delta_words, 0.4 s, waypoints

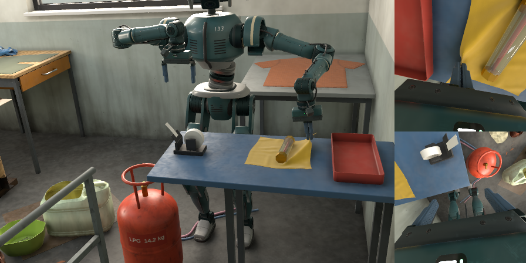R -108 502 1690, 0 100 0, -95 0 33, 110. L 397 717 1515, 12 99 -5, -94 13 31, 2. Base. Camera 769, -3 40 92, 100 7 0

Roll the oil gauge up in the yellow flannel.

R right 0 L left 48 up 43 away 16 tipnear 4 tipright 14 close 2 B500500500
